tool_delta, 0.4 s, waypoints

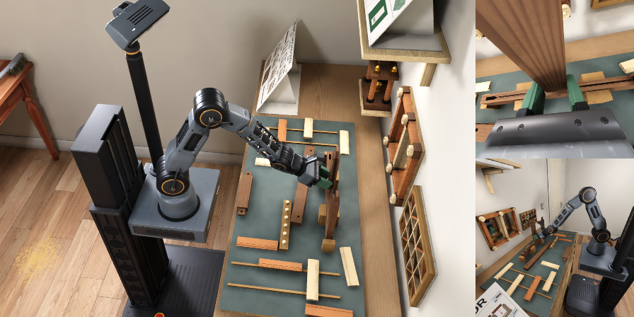R 280 1180 1031, 86 49 -12, -14 0 -99, 39. Base. Camera 1322, -2 72 70, 100 3 0

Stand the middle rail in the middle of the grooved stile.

R495502502500499500491 B500500500
